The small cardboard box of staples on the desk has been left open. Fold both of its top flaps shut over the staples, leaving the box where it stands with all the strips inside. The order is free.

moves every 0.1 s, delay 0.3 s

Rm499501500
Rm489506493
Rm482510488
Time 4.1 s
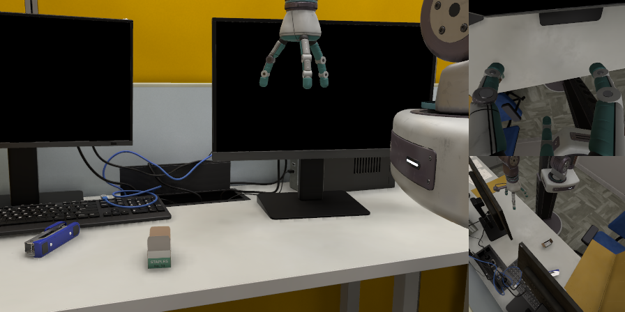C509 R531499463499600502590502456119t500431623i559534623m441534623e550422411

Rm482510487
Rm486508488
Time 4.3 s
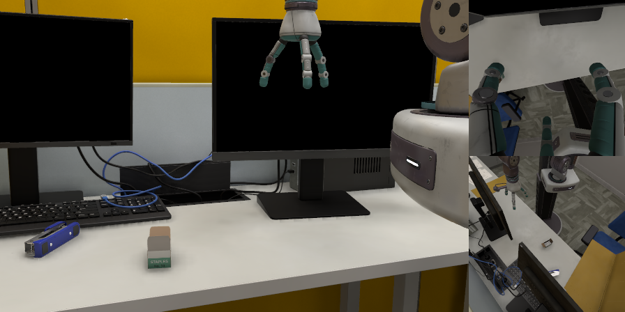C509 R531499463499600502590502457119t500431623i559534623m440535623e550422411

hold
hold
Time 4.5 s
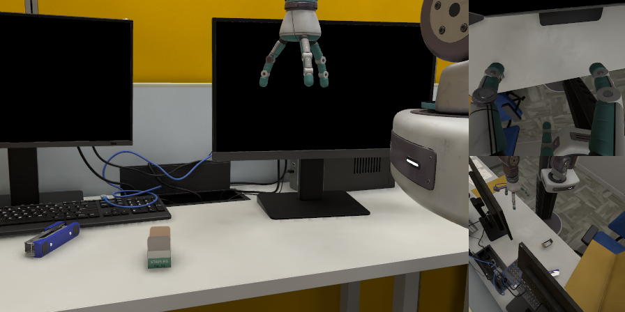C509 R531499463499600502590502457119t500431623i559534623m429541616e550422411

hold
hold
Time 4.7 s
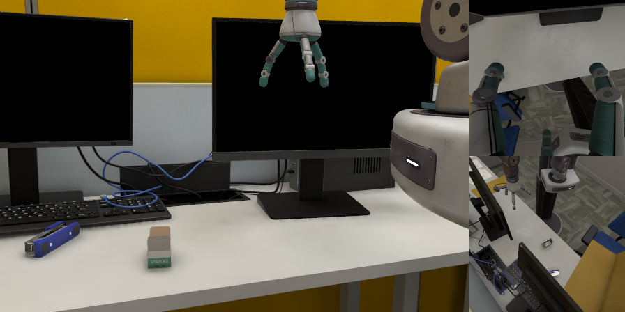C509 R531499463499600502590502457119t500431623i559534623m421546609e550422411

hold
R488506499502496501500
R475513499505492502500
R464520497507488503500
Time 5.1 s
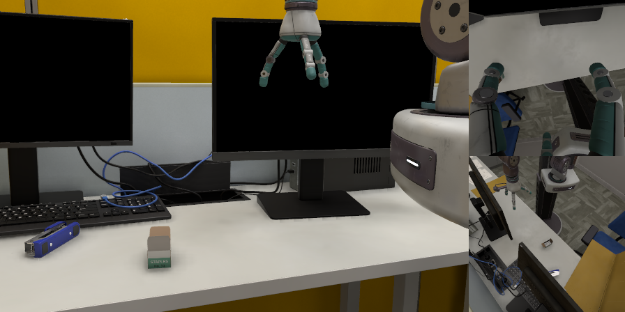C509 R531499463499600502590502457119t500431623i559534623m419547607e550422411

R457523494508486504500
R453524491509484505500
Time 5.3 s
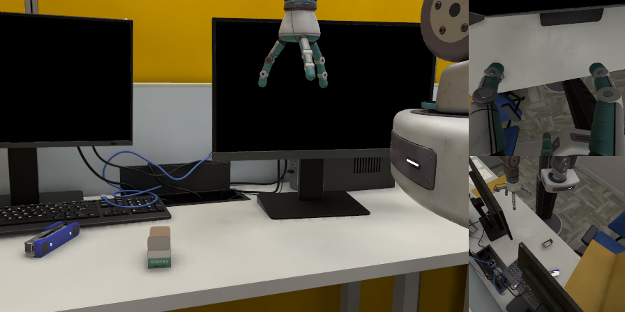C509 R529500463499600503591503458119t500431623i559534623m419547607e549423411

R452524488510484505500
R453524485510485506500
